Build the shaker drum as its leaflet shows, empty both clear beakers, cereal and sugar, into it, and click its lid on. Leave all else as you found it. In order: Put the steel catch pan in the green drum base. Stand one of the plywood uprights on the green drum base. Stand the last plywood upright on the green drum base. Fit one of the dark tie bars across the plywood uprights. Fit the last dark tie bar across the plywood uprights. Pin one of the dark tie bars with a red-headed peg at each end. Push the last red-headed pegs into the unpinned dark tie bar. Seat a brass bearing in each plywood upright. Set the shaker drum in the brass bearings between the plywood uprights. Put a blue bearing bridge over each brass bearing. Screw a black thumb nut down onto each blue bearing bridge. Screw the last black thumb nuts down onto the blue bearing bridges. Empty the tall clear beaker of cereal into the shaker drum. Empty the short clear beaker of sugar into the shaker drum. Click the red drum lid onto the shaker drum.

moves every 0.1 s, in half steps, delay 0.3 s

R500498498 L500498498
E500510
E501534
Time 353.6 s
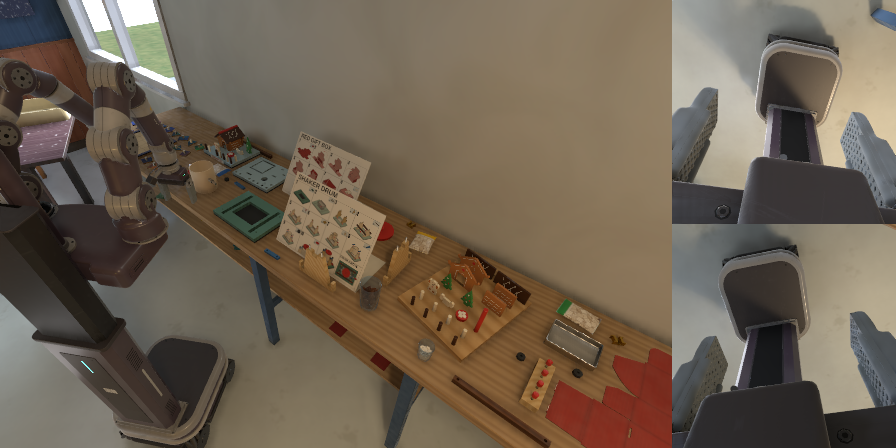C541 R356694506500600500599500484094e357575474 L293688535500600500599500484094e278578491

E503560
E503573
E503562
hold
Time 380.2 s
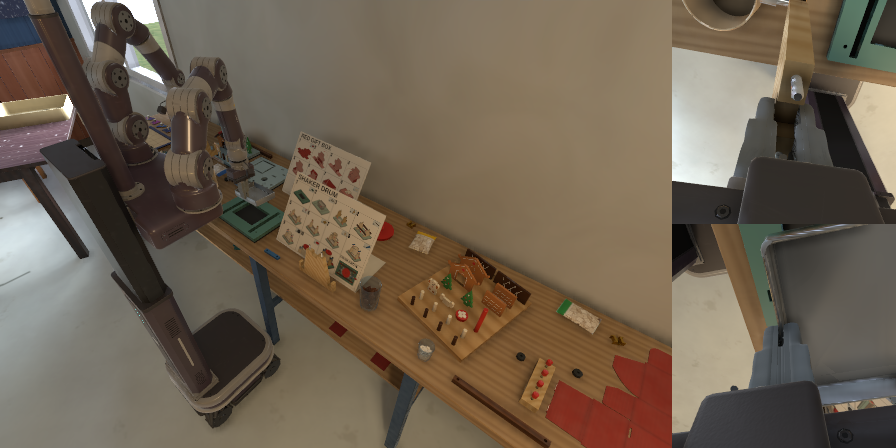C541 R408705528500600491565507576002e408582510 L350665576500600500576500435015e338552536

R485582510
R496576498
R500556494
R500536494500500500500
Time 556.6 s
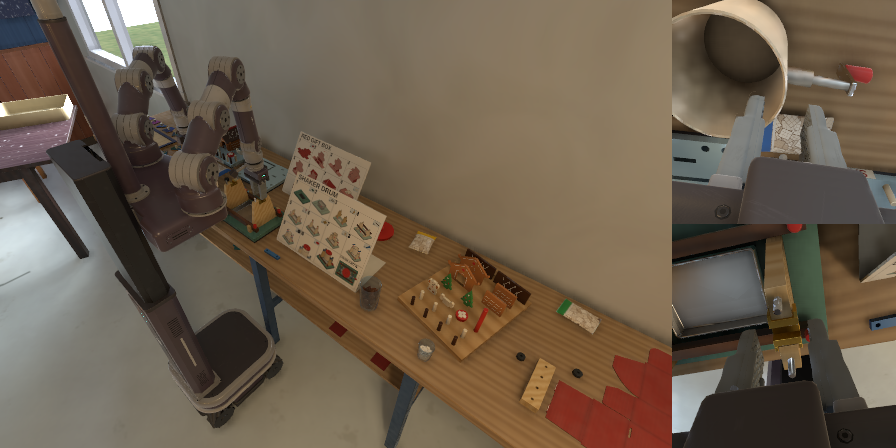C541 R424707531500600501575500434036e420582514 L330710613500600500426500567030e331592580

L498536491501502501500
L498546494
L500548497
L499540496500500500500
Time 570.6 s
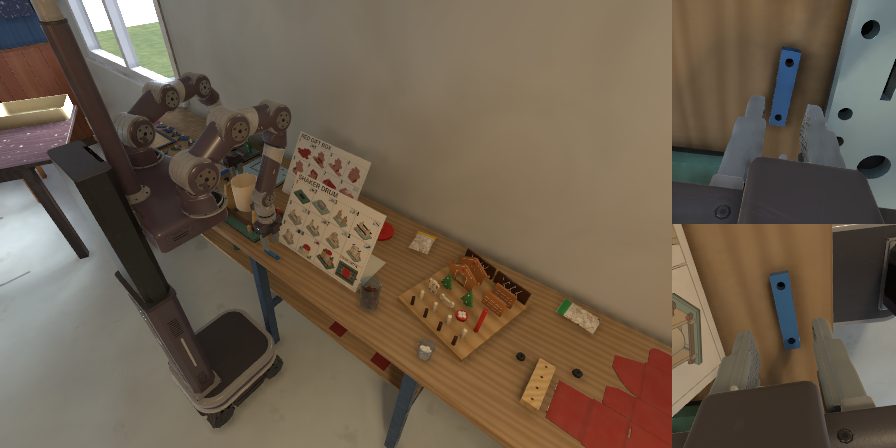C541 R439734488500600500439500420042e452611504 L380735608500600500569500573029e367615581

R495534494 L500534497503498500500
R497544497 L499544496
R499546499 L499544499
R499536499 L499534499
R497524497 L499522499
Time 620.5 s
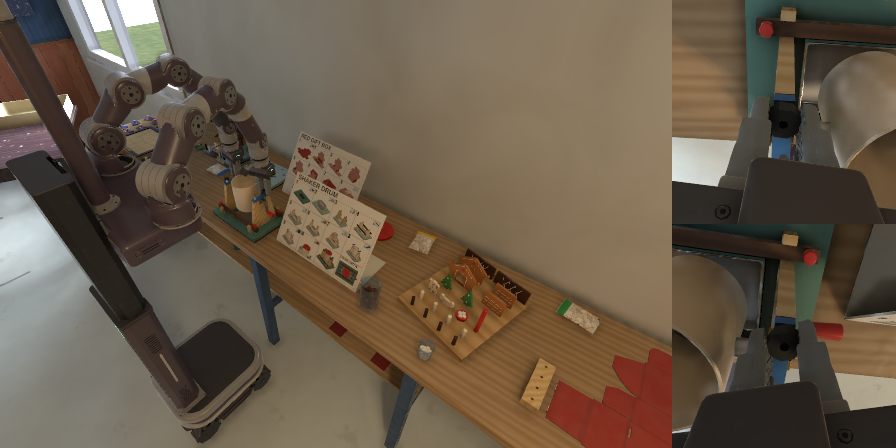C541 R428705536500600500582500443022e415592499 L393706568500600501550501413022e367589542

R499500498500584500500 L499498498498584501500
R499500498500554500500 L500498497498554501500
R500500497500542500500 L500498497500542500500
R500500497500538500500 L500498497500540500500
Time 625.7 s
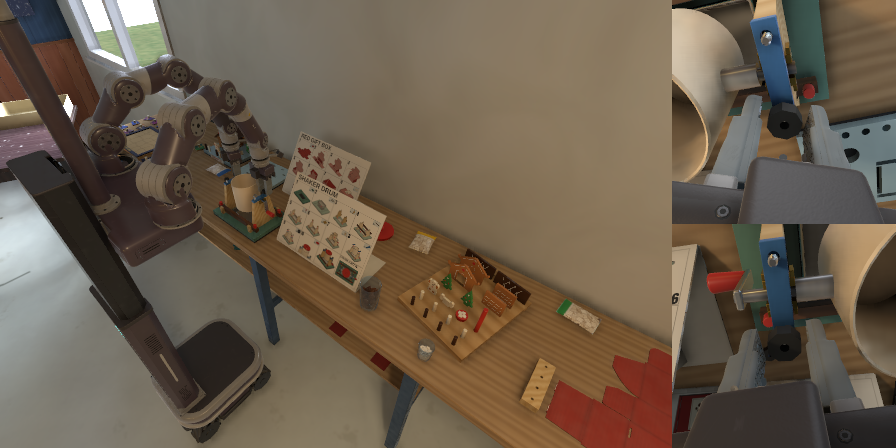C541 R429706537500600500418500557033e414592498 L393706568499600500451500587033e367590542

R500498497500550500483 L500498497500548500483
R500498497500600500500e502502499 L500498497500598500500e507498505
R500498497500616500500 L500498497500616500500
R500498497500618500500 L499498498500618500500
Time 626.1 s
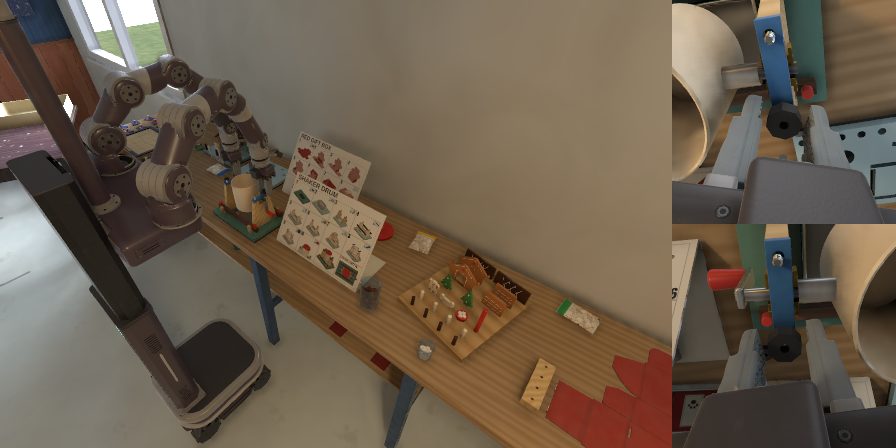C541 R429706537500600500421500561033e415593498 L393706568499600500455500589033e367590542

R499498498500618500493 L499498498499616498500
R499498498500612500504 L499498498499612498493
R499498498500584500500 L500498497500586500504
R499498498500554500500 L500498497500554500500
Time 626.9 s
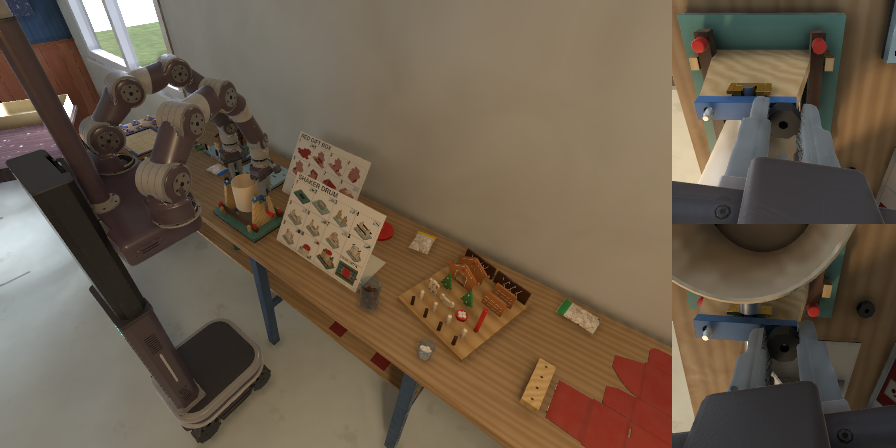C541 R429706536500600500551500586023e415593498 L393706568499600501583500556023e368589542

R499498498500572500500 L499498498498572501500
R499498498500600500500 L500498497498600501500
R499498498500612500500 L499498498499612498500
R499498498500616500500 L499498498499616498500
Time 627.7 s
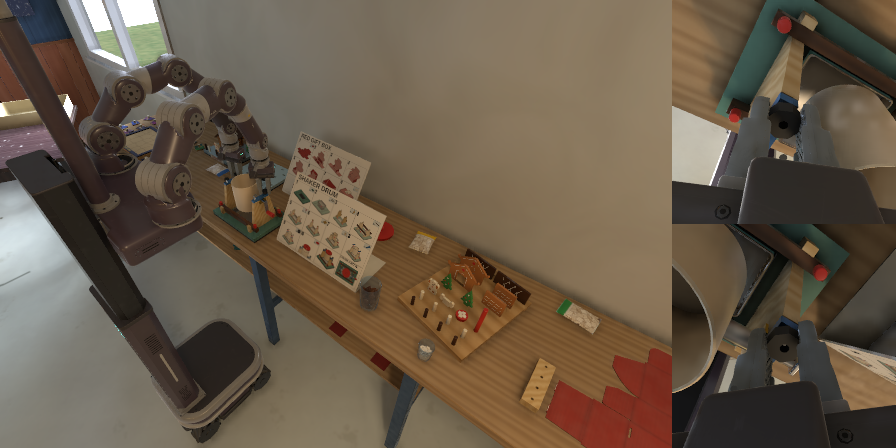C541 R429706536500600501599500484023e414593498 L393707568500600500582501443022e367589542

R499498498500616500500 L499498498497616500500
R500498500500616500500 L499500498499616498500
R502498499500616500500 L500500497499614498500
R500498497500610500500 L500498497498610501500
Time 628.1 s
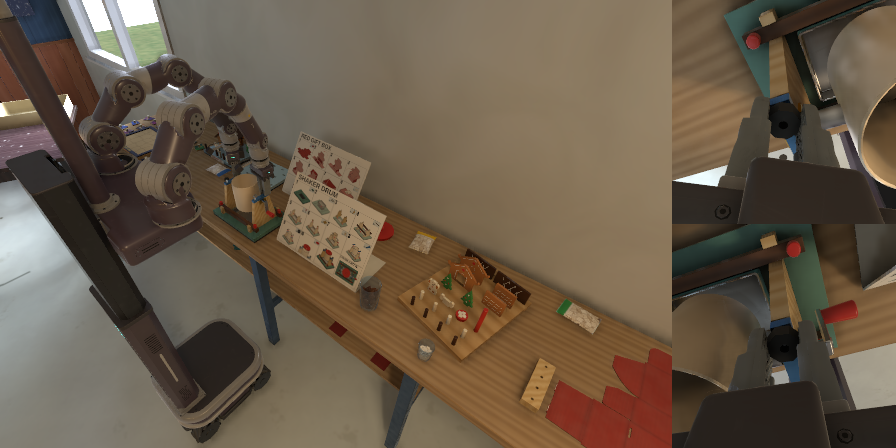C541 R428706536500600500559500419023e414593498 L393706568499600501519501402022e368589542

R500498497500584500500 L500498497498586501500
R500498497499554498500 L500498497498554501500
R500498497499542498500 L499498498500542500500
R500498497500540500500 L499498498500538500500
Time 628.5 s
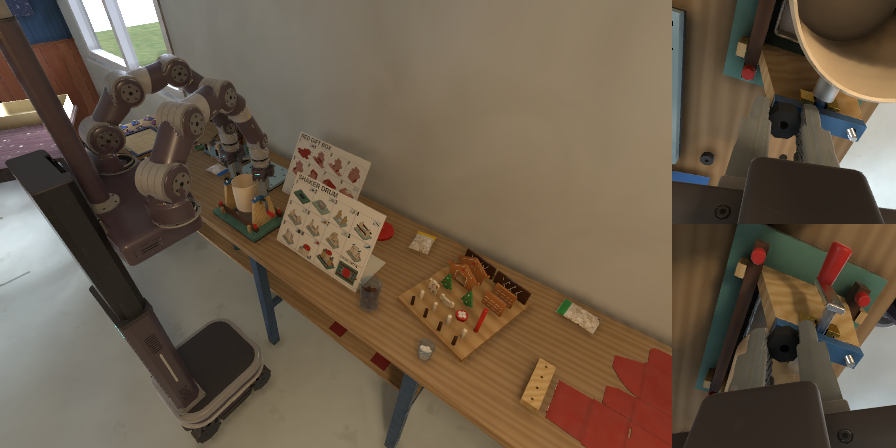C541 R429706537500600501469500405023e415593498 L393707568500600501432500427022e368589542

R500498497500538500500 L500498497498538501500
R500498497500542500500 L500498497498544501500
R499498498499570498500 L500498497500570500500
R499498498499600498500 L499498498500598500500
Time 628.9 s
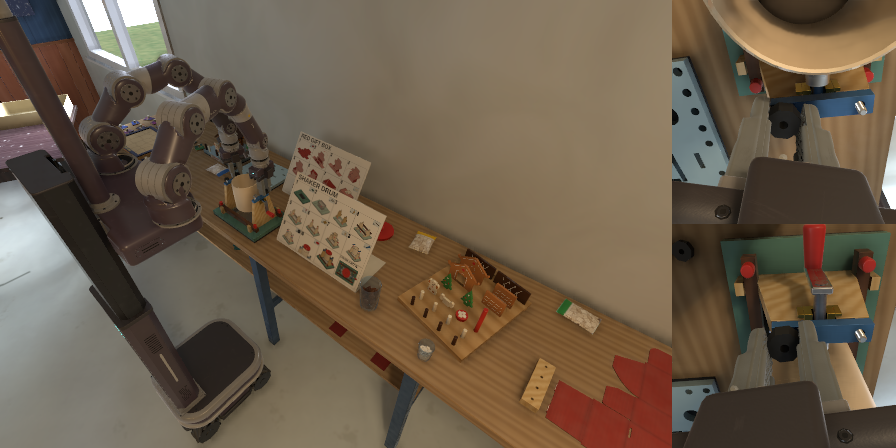C541 R429706537500600501440500420023e415593498 L393707568500600500412500453022e368590542

R500498497500616500500 L499498498500614500500
R500498497500608500500 L500498497500608500500
R500498497500566500500 L500498497500568500500
R500498497500524500500 L500498497500524500500
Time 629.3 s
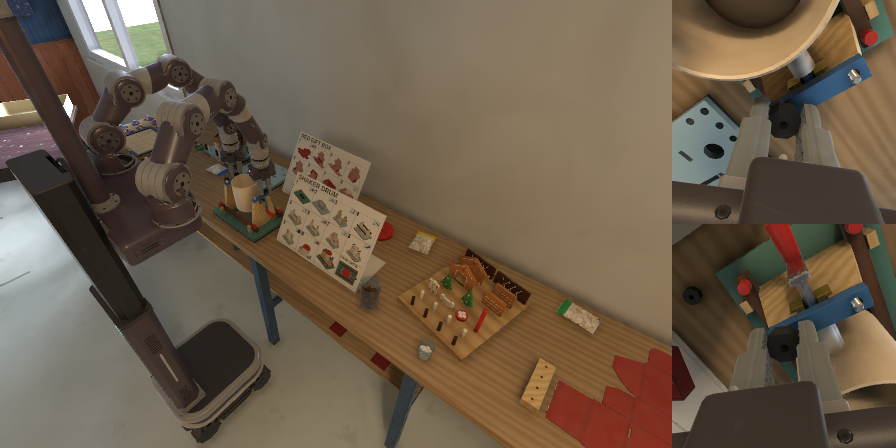C541 R429706537500600500405500469023e414593498 L393707568499600500401499512022e368590542

hold
hold
hold
R497498497500450500511 L499498498500450500510
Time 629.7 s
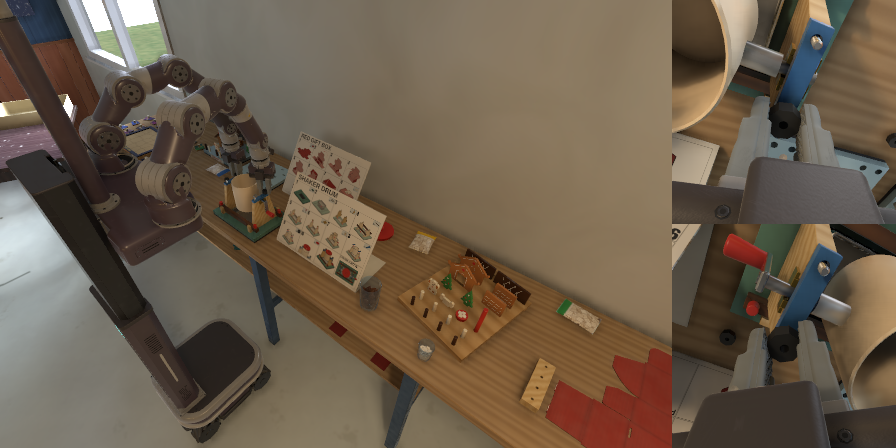C541 R429706537500600500400500510023e415593498 L393707568499600500414499551022e368590542

R497498497500400500500 L499498498500402500500
R497498497500384500500 L499498498500384500500
R499498498500384500500 L497498497501382502500
R500498497500384500500 L497498497503384500500
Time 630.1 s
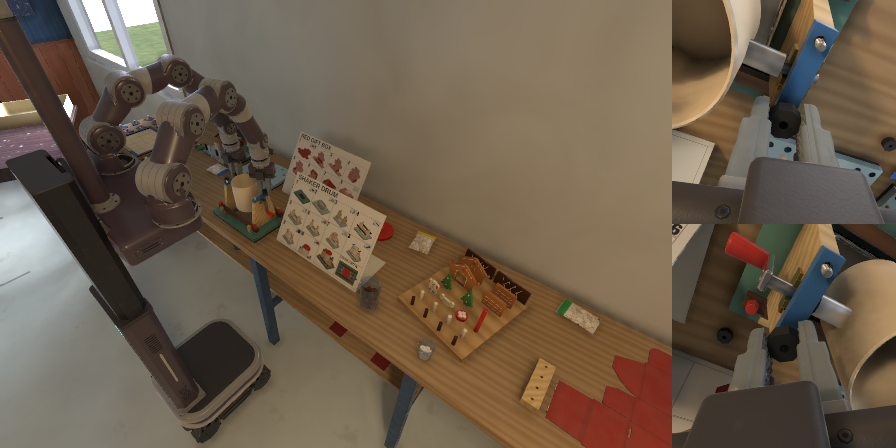C541 R429706537500600500401500484034e414593498 L393707568499600500404499527033e368590542

R500498497500382500500 L500498497503384500500
R499498496500382500500 L500498497500384500500
R497498497500382500500 L497500497500382500500
R499498498500384500500 L497500497501382502500
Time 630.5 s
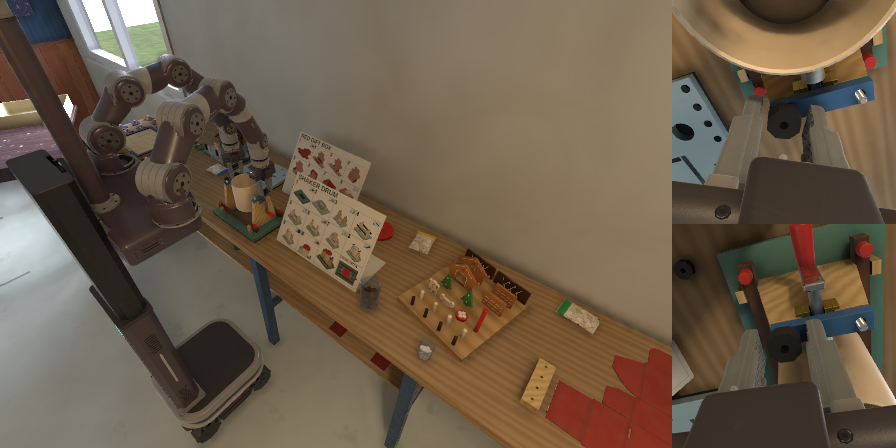C541 R429706537500600500449500414034e414593498 L393707568499600501418500443032e367590542

R500498497500384500500 L499498498501384502500
R500498497500382500500 L500498497502384499500
R500498497500382500500 L500498497502384499500
R500498497500384500500 L500498497501384502500
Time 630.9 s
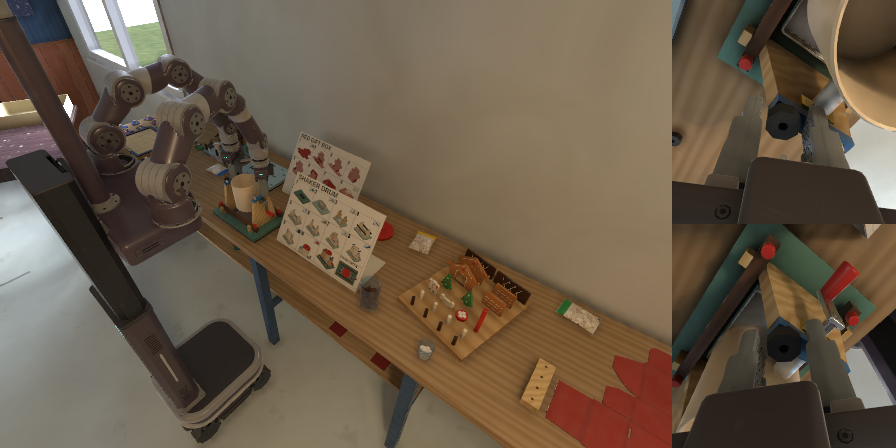C541 R429706537500600500535500406034e414593498 L393707568499600500492500400032e368590542

R500500497500384500500 L499498498501384502500
R499500498500384500500 L499498498502382499500
R499498498500384500500 L500498497502382499500
R500498497500384500500 L500498497500384500500
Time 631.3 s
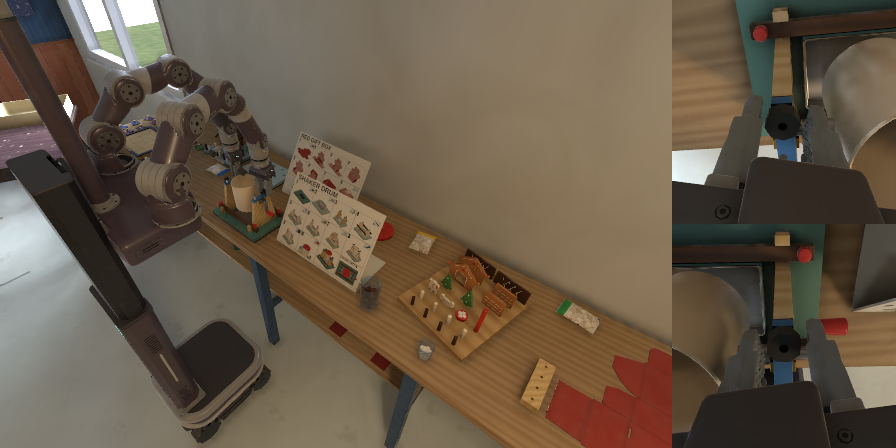C541 R429706536500600500595500469034e414593498 L393707568499600500572501431032e368590542

R500498497500382500500 L500498497500384500500
R499498498500382500500 L499498498503384500500
R499498498500382500500 L499498498503384500500
R499498498500382500500 L500498497502382499500
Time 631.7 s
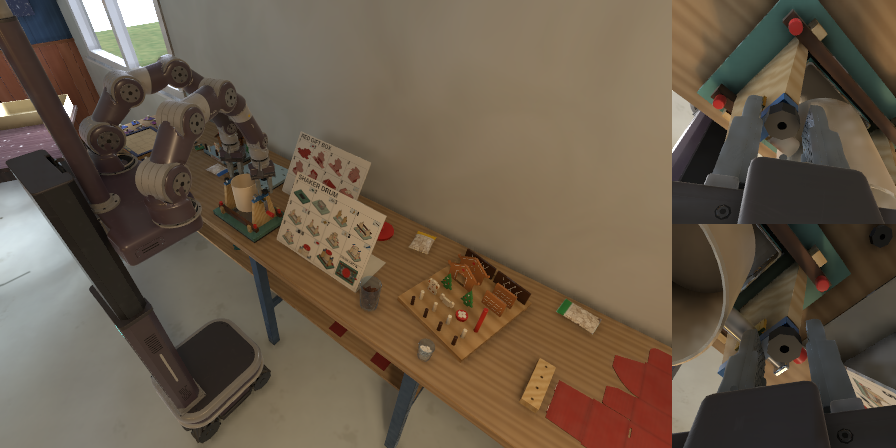C541 R429706536500600500590500544034e414593498 L393707568499600500600501501032e367590542

R499498498500384500500 L500498497500382500500
R499498498500384500500 L499498498501384502500
R500498497501384502500 L499498498503386500500
R500498497501384502500 L499498498502384499500
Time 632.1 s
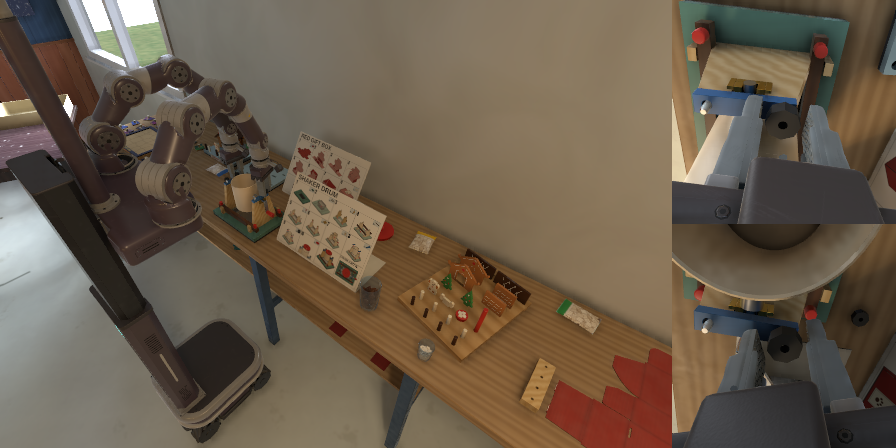C541 R429706537500600500511500599034e414593498 L393707568500600500553500585032e367590542

R499498498502394499500 L499498498500392500500
R499498498502432499500 L499498498501432502500
R499498498500476500500
L499498496500498500500
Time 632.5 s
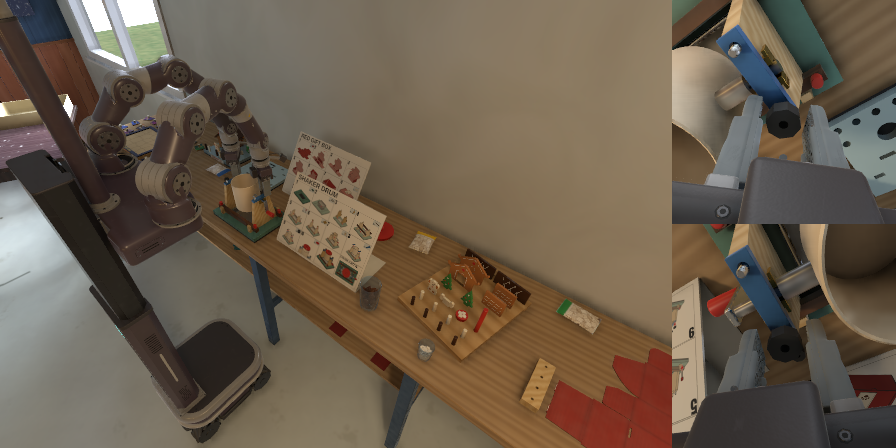C541 R429706537500600500431500572034e414593498 L393707568500600500469500595032e367590542

hold
hold
R499500496500550500483 L499498498500550500484
R500500497500600500500 L499498498500598500500
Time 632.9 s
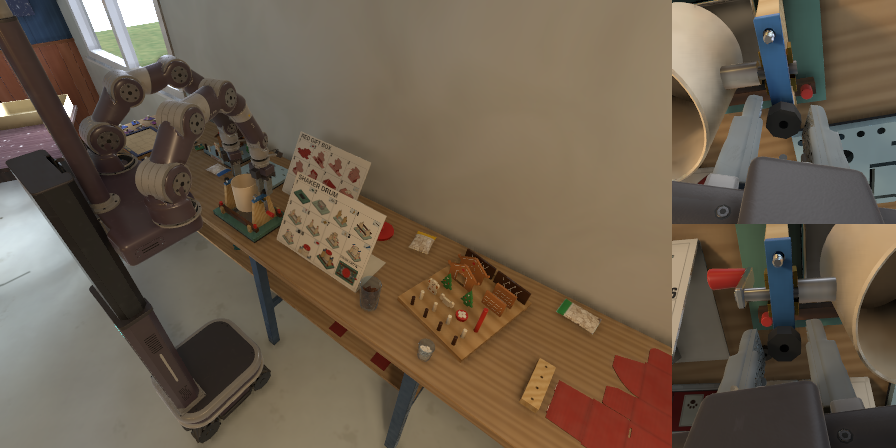C541 R429706537500600500418500557034e414593498 L393707568499600500451500587032e367590542

R500498497500616500500 L500498497499614498500
R500498497500618500500 L500498497499618498500
R500498497500616500493 L499498498500618500493
R500498497500618500504 L499498498500618500504
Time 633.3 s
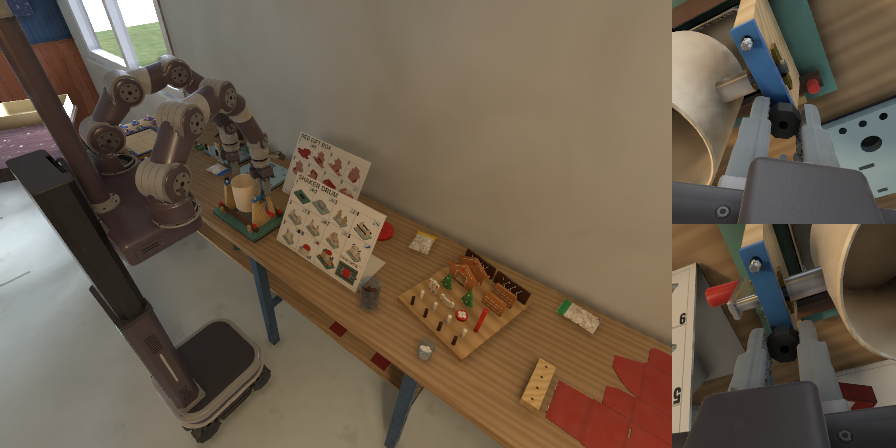C541 R429706537500600500453500588023e415593498 L393707568499600500496500600023e367590542

R499498498499616498500 L500498497498616501500
R499498498499618498500 L500498497498618501500
R500498497500618500500 L499500498497618500500
R500498497500612500500 L499500498497610500500
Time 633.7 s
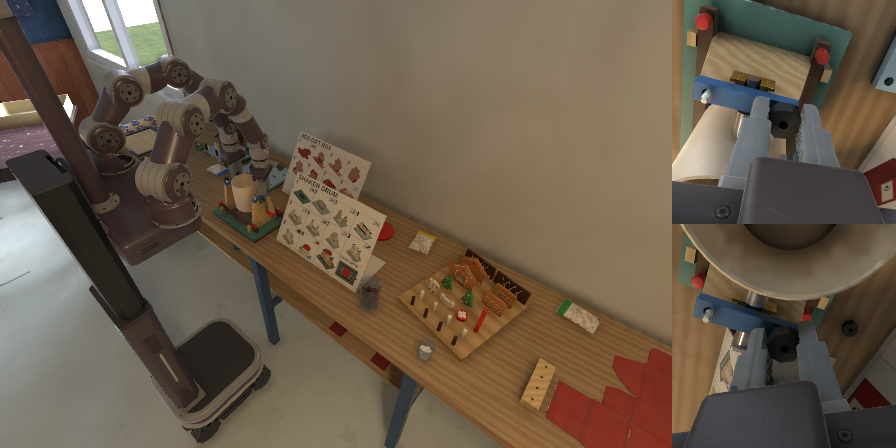C541 R429706536500600500538500592022e414593498 L393707568500600501574500567022e367590542

R500498497500584500500 L499498498500584500500
R499498498500554500500 L499498498500554500500
R500498497498542501500 L500498497500542500500
R500498497500538500500 L500498497500538500500
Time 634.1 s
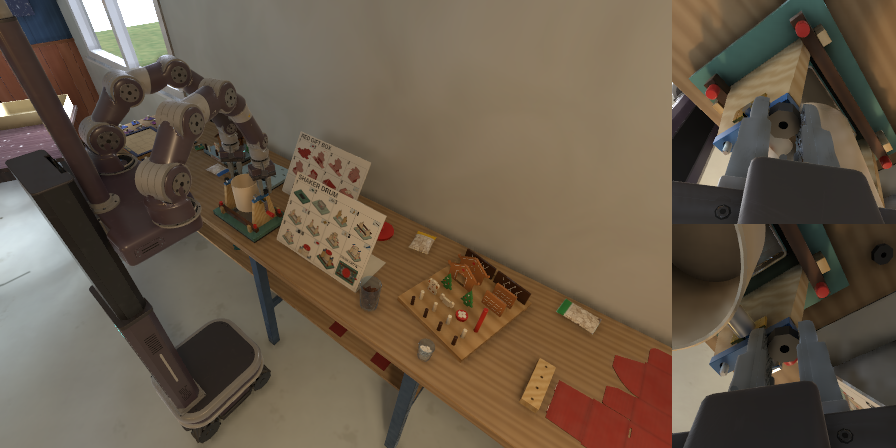C541 R429706536500600501594500533022e414593498 L393707568499600500599501489022e367590542

R499498498500538500500 L499498498500538500500
R499498498498544501500 L499498498500544500500
R499498498500572500500 L500500497498572501500
R500500497500600500500 L500500497498600501500
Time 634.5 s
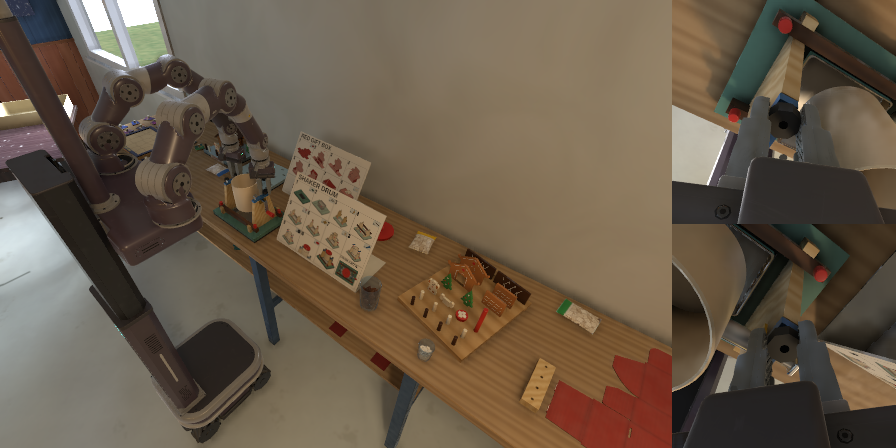C541 R429706536500600501600500501022e414593498 L393707568499600501591501458022e367590542

R499500498498614501500 L499500498499614498500
R499500498498616501500 L500500500497616500500
R499500498500616500500 L502500499498616501500
R500500497500618500500 L500500497497616500500
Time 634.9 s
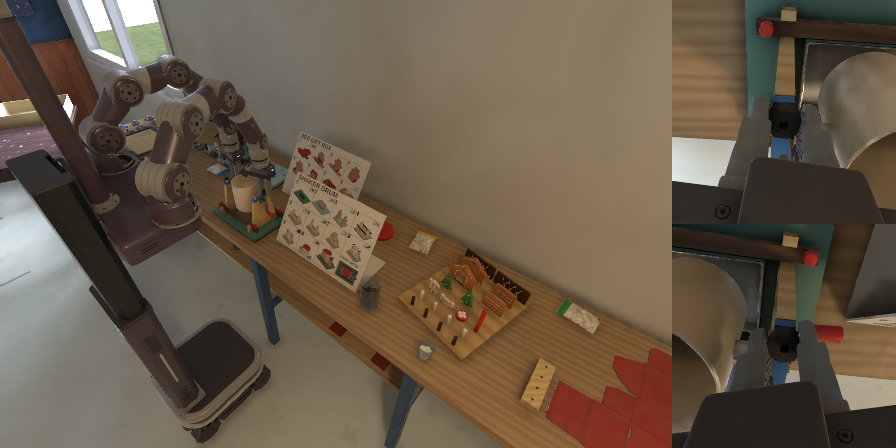C541 R429706536500600501582500443022e414593498 L393707568499600501550501413022e367590542

R500500497500616500500 L500500497497616500500
R499500498500618500500 L499500498497618500500
R499500498500618500500 L500500497498618501500
R500500497500616500500 L500500497500616500500
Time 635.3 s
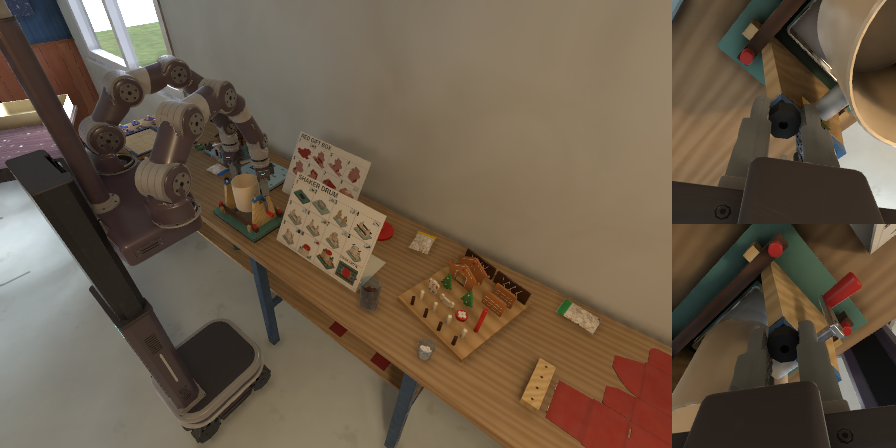C541 R429706537500600500508500400022e414593498 L393707568499600500465500406022e367590542

R500500497500616500500 L500500497498616501500
R499500498500616500500 L499500498498616501500
R499500498500616500500 L499500498497616500500
R500500497500610500500 L500500497497610500500
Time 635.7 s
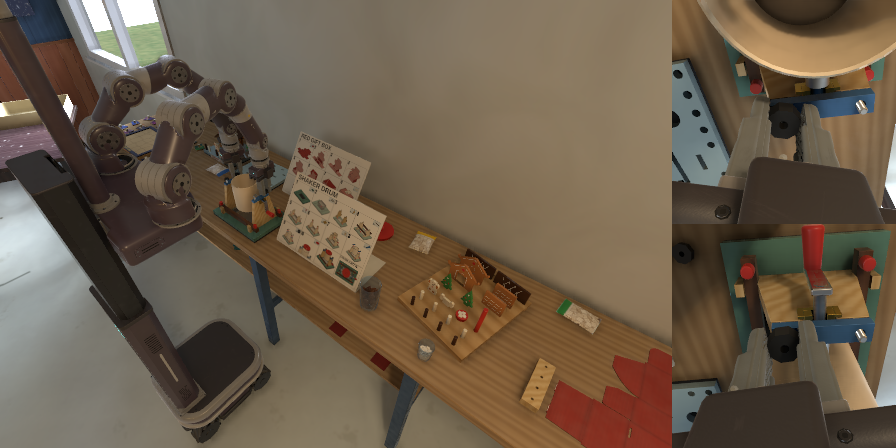C541 R429706537500600500427500431022e414593498 L393707568499600501405500469022e367590542

R500500497500566500500 L500500497500566500500
R499500498500524500500 L500500497500524500500
hold
hold
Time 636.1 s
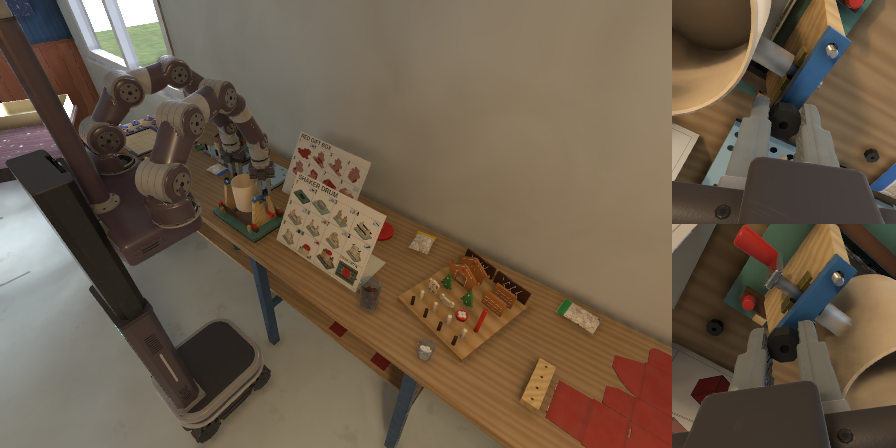C541 R429706537500600501400500505022e414593498 L393707568499600500412499547022e367590542

R500500497500452500511 L499500498500452500510
R500500497500406500500 L499500498500406500500
R499498498500390500500 L499498498502390499500
R499496498500388500500 L499496498503390500500
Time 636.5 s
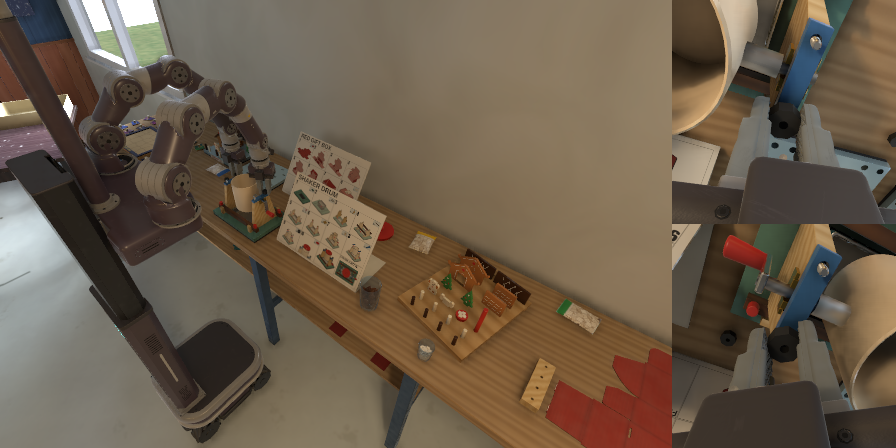C541 R429706537500600500400500506023e414593498 L393707568499600500412499548023e367590542

R497498497500388500500 L497498497501390502500
R497498497501390502500 L499498496500390500500
R500498497501392502500 L500498497502390499500
R500498497500392500500 L499498498503390500500
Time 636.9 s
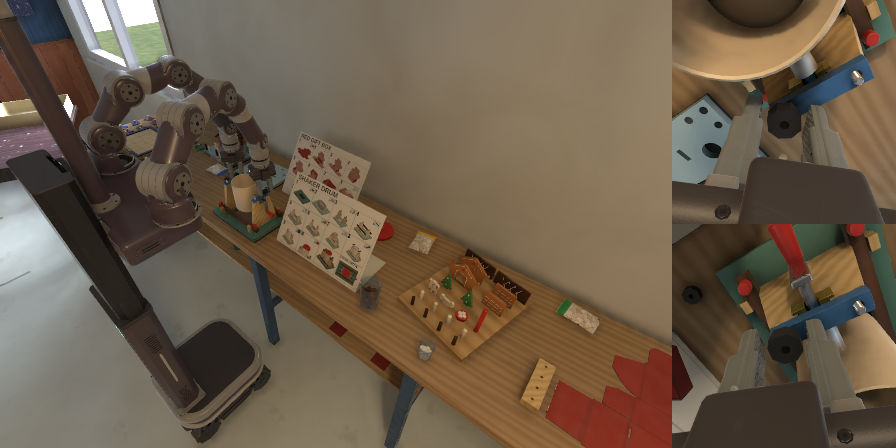C541 R429706537500600500421500438033e414593498 L393707568499600501402499478032e367590542

R500498497500390500500 L499498498501392502500
R499498498500390500500 L500498497500392500500
R499498498500390500500 L500498497500390500500
R500498497500390500500 L497498497502390499500
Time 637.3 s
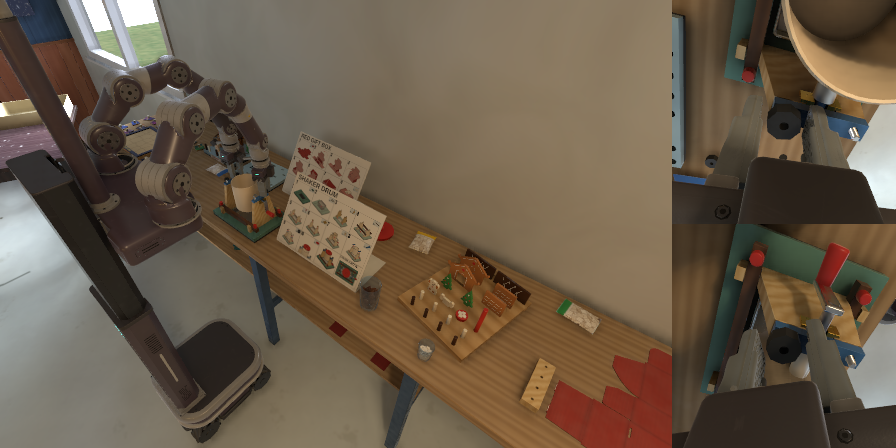C541 R429706536500600500493500400033e414593498 L393707568499600501451500413032e367590542

R500498497500390500500 L497498497503390500500
R500498497500392500500 L500498497500392500500
R500498497500390500500 L500498497500390500500
R499500498500390500500 L499498498500390500500
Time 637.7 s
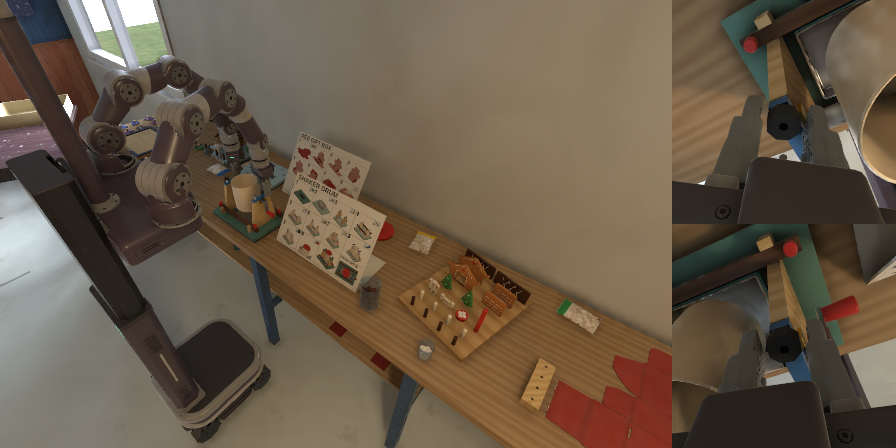C541 R429706536500600500576500435033e414593498 L393707568500600500541501409032e367590542

R499500498500390500500 L500498497503392500500
R499498498501390502500 L500498497503390500500
R500498497501392502500 L500498497500392500500
R500498497502390499500 L499498498500390500500
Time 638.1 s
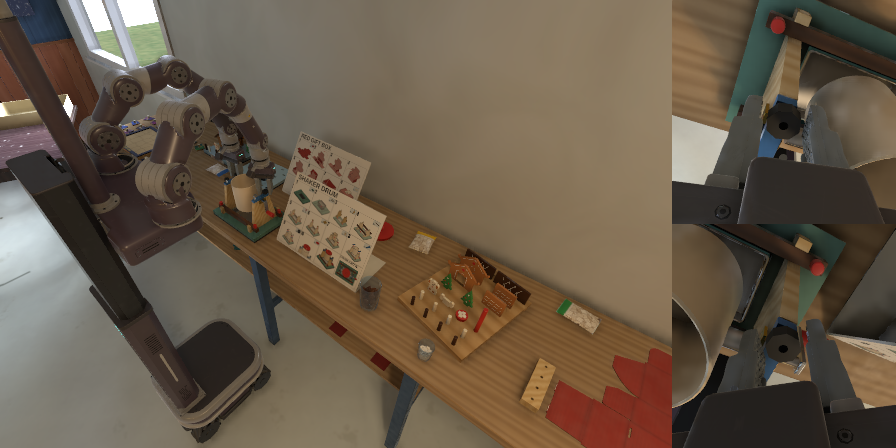C541 R429707536500600500599500513033e414594498 L393707568499600500595501469032e367590542

R499498498502390499500 L499498498502390499500
R499498498500390500500 L499498498503390500500
R499498498500390500500 L499498498501390502500
R500498500500390500500 L500498497502390499500
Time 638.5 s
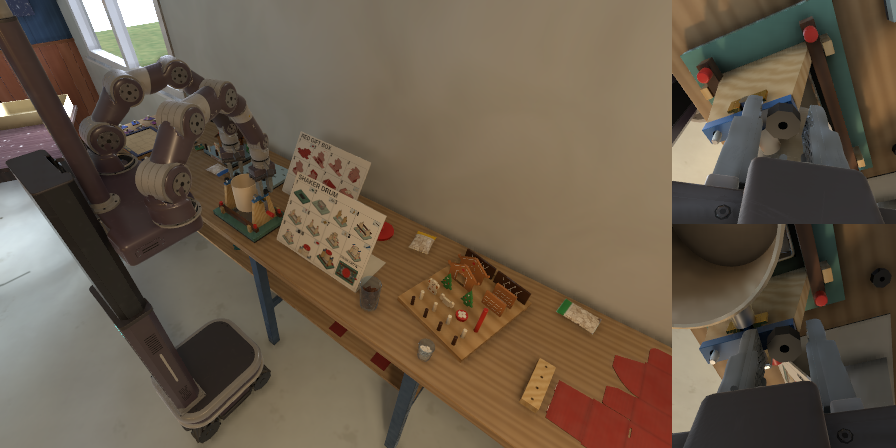C541 R429706536500600500557500582033e414593498 L393707568499600500587501549032e367590542

R500498500500392500500 L500498497502392499500
R500498497501398502500 L499498498500398500500
R499498496501438502500 L499498498501438502500
R499498498502480499500 L500498497501480502500
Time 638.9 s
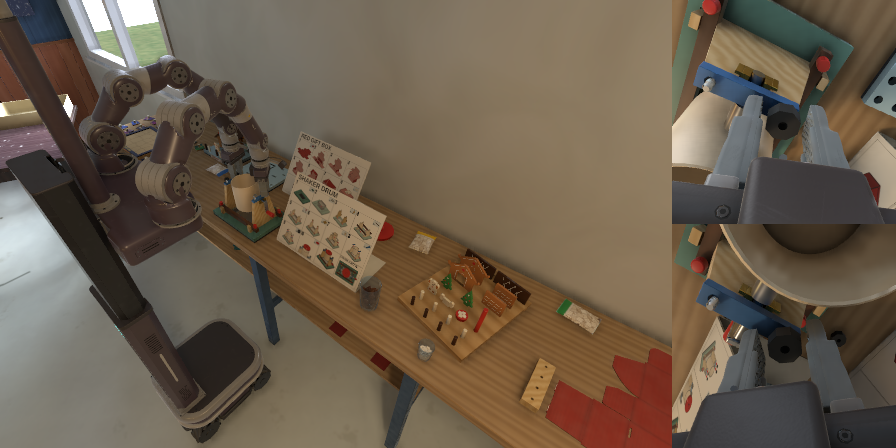C541 R429706537500600500488500599033e414594498 L393707568499600500532500595032e367590542

R499498498
R500498497500500500500
hold
R499498498
